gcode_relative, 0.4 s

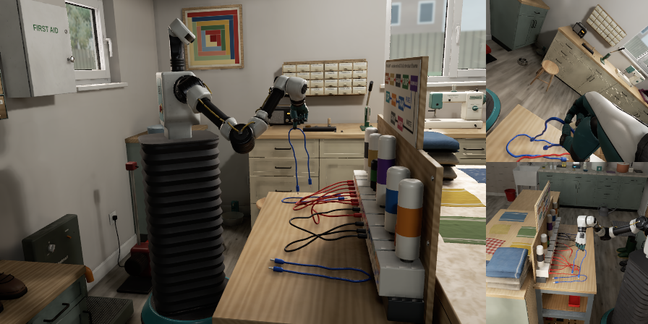R 449 -297 323, 0 0 -100, 51 86 0, 0, tips 17 37 106, 19 51 108, 7 45 63, -10 43 56, -22 41 51. Base. Camera -343 -1928 593, 31 93 -22, 95 -32 -4

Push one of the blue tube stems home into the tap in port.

G91 G1 X-1.0 Y-30.9 Z44.1 A-1.8 B-2.4 C2.7 S0.2
